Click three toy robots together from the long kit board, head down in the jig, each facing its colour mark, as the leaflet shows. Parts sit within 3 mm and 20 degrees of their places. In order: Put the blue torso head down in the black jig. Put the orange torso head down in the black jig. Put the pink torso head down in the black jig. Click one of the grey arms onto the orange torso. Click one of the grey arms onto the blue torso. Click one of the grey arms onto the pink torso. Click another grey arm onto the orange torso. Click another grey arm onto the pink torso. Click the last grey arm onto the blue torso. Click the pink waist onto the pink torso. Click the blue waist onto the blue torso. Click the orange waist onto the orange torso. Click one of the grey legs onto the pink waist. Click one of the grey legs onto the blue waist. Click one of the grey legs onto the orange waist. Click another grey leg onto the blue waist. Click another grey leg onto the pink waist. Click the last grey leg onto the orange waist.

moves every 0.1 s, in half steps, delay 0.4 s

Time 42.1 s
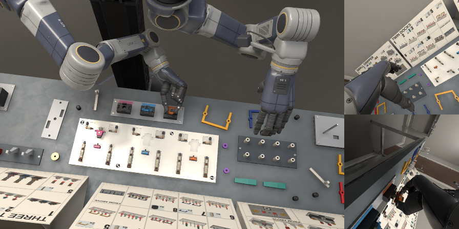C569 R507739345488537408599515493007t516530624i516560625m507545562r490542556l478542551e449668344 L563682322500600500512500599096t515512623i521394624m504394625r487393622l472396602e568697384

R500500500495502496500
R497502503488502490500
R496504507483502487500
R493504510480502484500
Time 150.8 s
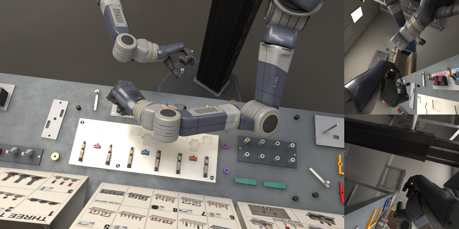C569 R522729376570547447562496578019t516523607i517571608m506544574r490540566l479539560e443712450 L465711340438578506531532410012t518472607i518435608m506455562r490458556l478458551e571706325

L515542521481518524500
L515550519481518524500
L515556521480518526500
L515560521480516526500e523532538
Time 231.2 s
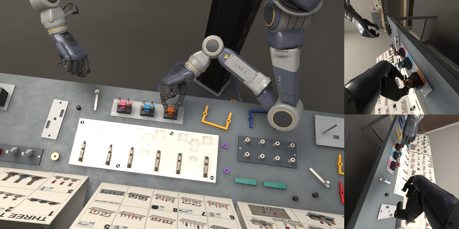C569 R425723368473581448587497450019t516523607i517571608m506544574r490540566l479539560e435688478 L506736347491559420599501489012t516472624i516436625m507455563r490457556l478458551e594715333

L503488511m500499507r500500505l501502506
L503480518m500500506r500501503l501501503
L504472524t499501500i499499500m500500505r500500502l501503504
L506468529m500501504r500500502l501502503
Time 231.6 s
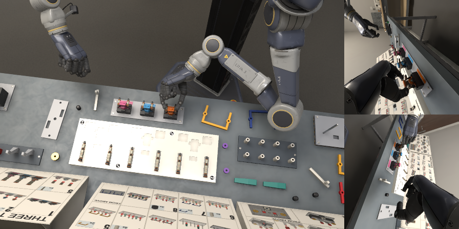C569 R425723368473581448587497450019t516523607i517571608m506544574r490540566l479539560e435688478 L506736347491559420599501489015t516475624i516432625m507456564r490458557l478458552e594715333

L505478518r500500502
Lr500500502
Lr500500502l500499501
L502500501r500500502
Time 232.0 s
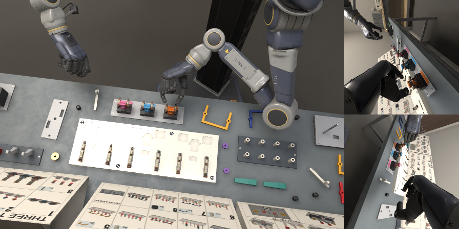C569 R425723368473581449587497450019t516523607i517571608m506544574r490540566l479539560e435688478 L506731351491559420599501489016t515475624i515431625m507456572r490459562l479461557e591717335

hold
Lt500504501i500495501
Lt500515502i500483502
Lt500527501i500475501
Lt500530499i500470498
Lt501524497i501479496
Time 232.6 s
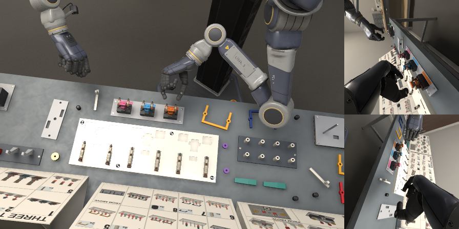C569 R425723368473581449587497450019t516523607i517571608m506544574r490540566l479539560e435688478 L507729352491559420599501489017t515476624i515431625m507457573r490459565l479461559e589719337

hold
hold
Li500499500
Lt500499500i500502501
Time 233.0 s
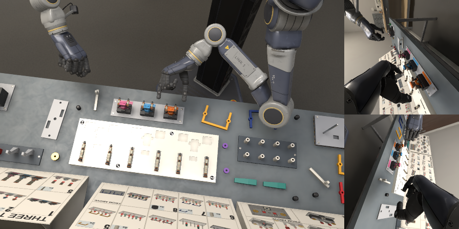C569 R425723368473581448587497450019t516523607i517571608m506544574r490540566l479539560e435688478 L507729353491559420599501489053t515500626i515406627m507457574r490459565l479461559e589719337

L490500491504500499500t499491501i499516501
L468500474509500498500t499487501i499514501
L443500459513502499500t500486499i500512499
L426500448519502499500t500488494i500511488
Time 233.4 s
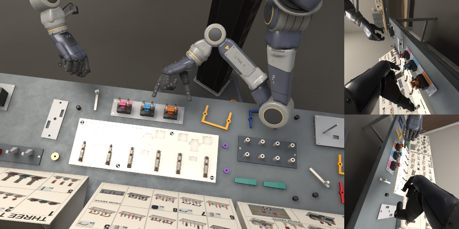C569 R425723368473581448587497450019t516523607i517571608m506544574r490540566l479539560e435688478 L507729353491559420599501489072t516512623i515394623m507457574r490459565l479461559e589719337

L417500441521502498500t500487487i501513483e457494490
L413498442523504498500t500488485i501510485e448478473
L411498441525504499500t501489488i502509493e443468465
L411498441525504499500t502487493i502510498e440462464
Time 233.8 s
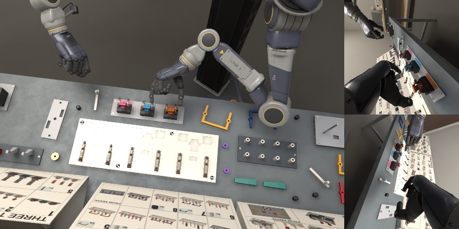C569 R425723368473581448587497450019t516523607i517571608m506544574r490540566l479539560e435688478 L499729347491563423599500489052t515500624i515409625m507457574r490459565l479461559e588720339

L410496443525502499500t502486497i502512499e437456465
L410492445526502497500t501494499i500501499e432450470
L409494447528502498500t500493498i500505497m500500498r500500498l500500499e429448478
L409498449530500498500t500501500i500504500m500500501r500501501l500500501e427448485
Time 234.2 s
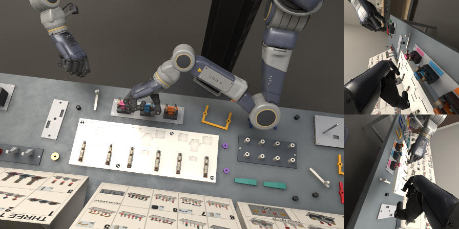C569 R425723368473581449587498450019t516523607i517571608m506544574r490540566l479539560e435687478 L480730335493576436599499488029t516484609i516424608m507457574r490459565l479461559e576717334

L410506451529500500500t500500501i500504501e424450497
L413520456529500500500t500500501i500502502
L426528462525498499500t500497500
L444530471518498501500t501497498i501504498m500500499r500500499l500500499
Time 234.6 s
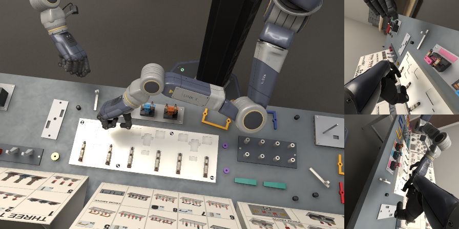C569 R425723368473581449587498450019t516523607i517571608m506544574r490540566l479539560e435687478 L460730323495588452599498487014t517473606i517432607m507457573r490459565l479461559e561706328

L462524481512500501500t501490496i502511495m500500497r500500497l501500497
L477518487508500502500t500498499i500503499m499500500r500500499l501500499
L488510492t500494499i500504499m500500498r500499498l501500498
L497506497502500501500t500504502i499494503m500500502r500500502l500500502
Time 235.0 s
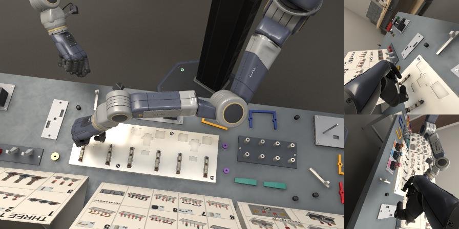C569 R425723368473581449587498450019t516523607i517571608m506544574r490540566l479539560e435687478 L441735314498596472599498488010t517471607i518436608m507457574r490460566l478461560e544696330

Li499495502l500500501
Lt500504502r500500502
hold
hold
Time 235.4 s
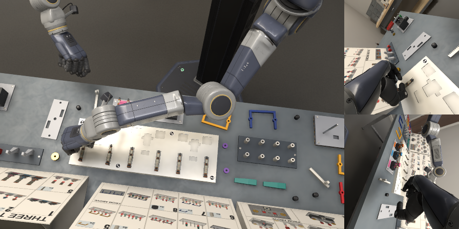C569 R425723368473581448587497450019t516523607i517571608m506544574r490540566l479539560e435687478 L434740312498598479599500488001t518466605i519442606m506457573r490460565l479461558e537692333

hold
hold
hold
L504498499
hold
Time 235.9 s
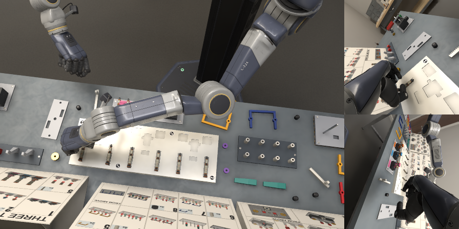C569 R425723368473581448587497450019t516523607i517571608m506544574r490540566l479539560e435687478 L434740311498598480599500488007t518469607i518437608m507457574r490460566l479461559e536692334

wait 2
L504502501498498501500
L506510502496498501500
L506522502
L503528503
L501526502
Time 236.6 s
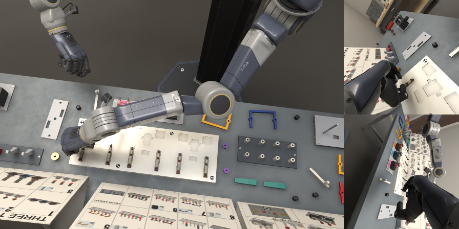C569 R425723368473581448587497450019t516523607i517571608m506544574r490540566l479539560e435687478 L434740311498598479599500488007t518469607i518437608m507457574r490460566l479461559e536692333

L502518501
L504510501
hold
L504500499
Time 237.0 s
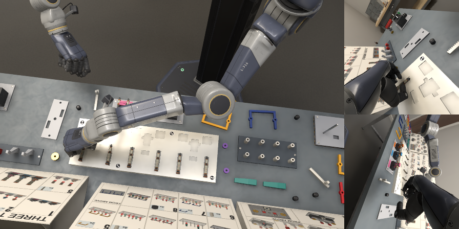C569 R425723368473581448587497450019t516523607i517571608m506544574r490540566l479539560e435687478 L434745311498597478599500489007t518469607i518437608m507457574r490460566l479461559e537694334

hold
hold
hold
Lt500495500i501505500
hold
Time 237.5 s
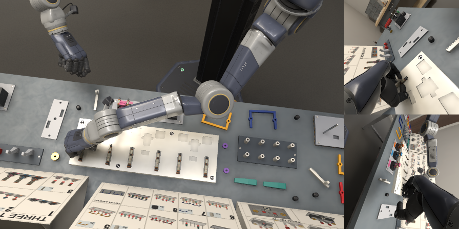C569 R425723368473581448587497450019t516523607i517571608m506544574r490540566l479539560e435687478 L434747311498597478599500489007t518469607i518437608m507457574r490460566l479461559e537695335

hold
Li500505500
Lt500499500i500505500
Lt500499500i500502500
Lt500501499i500501499
Lt501498497i501503497m500500497r500500498l500500498
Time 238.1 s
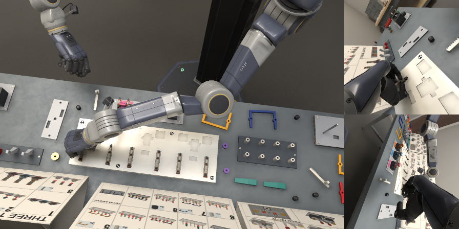C569 R425723368473581448587497450019t516523607i517571608m506544574r490540566l479539560e435687478 L434747311498597478599500489000t518465607i519442608m507457574r490460566l479461559e537695335

Lt501496496i501505496r500500497l501500497
Li501504497m500500497
Lt500494498i501506498m500500497r500500497l501499497
L503494503m500500497r500500497
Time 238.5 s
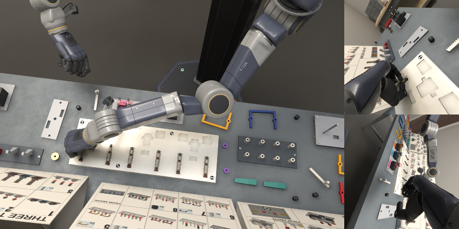C569 R425723368473581448587497450019t516523607i517571608m506544574r490540566l479539560e435687478 L434747311498597478599500489000t518465607i518444608m507457574r490460566l479461559e537695335

L504490501m500500497l500500498
L504484501m500500497r500500497l500500498
L504478501
L504474501m500500497r500499497l500499498
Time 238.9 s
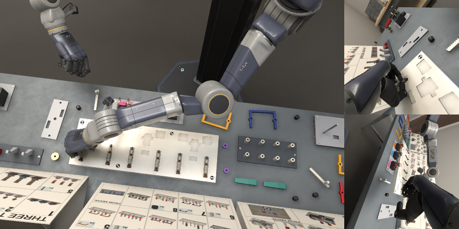C569 R425723368473581448587497450019t516523607i517571608m506544574r490540566l479539560e435687478 L434747311498597478599500489000t518465606i519444607m507457571r490460563l479461556e537695335

L502474501
L502478501m500500497r500499498l500499498
L504484501
L504492501
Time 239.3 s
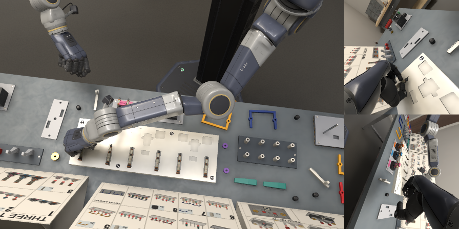C569 R425723368473581448587497450019t516523607i517571608m506544574r490540566l479539560e435687478 L434745311498597478599500489000t518465606i519444608m507457567r490460560l479460554e537694334

L502496501i501506496m500499499r499499499l500499499
hold
hold
L504498501m500499499r500498499
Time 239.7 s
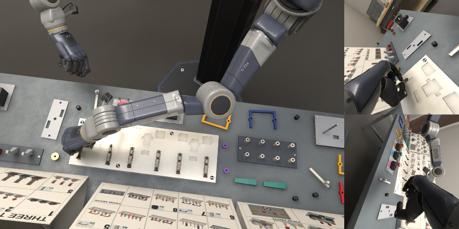C569 R425723368473581448587497450019t516523607i517571608m506544574r490540566l479539560e435687478 L434740311498597478599500489000t518465606i519444608m507457564r490459557l478459552e537693333

hold
hold
L505472505493500502500
L507442512487500502500e509486482
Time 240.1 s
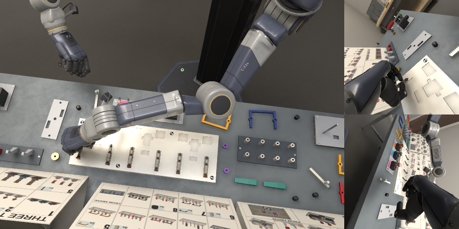C569 R425723368473581448587497450019t516523607i517571608m506544574r490540566l479539560e435687478 L434740311498597478599500489000t518465606i519445608m507455563r490458556l478458551e537693334

L510416517479500502500
L510406522472500502500
L513412527468502503500
L516432532464502502500
L518462532463500504500
